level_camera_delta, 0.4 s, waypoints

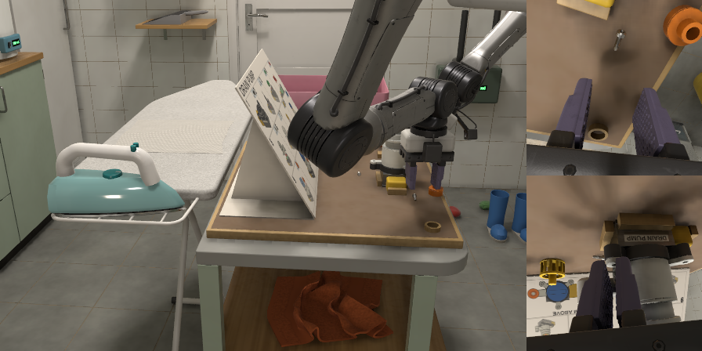R 339 431 1231, -56 82 -13, 23 0 -97, 8. L 319 447 1061, 0 100 0, 100 0 1, 40. Base. Camera 523, -1 38 93, 100 1 0

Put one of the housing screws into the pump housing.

R500504500500500500492 L500500500 B500500500
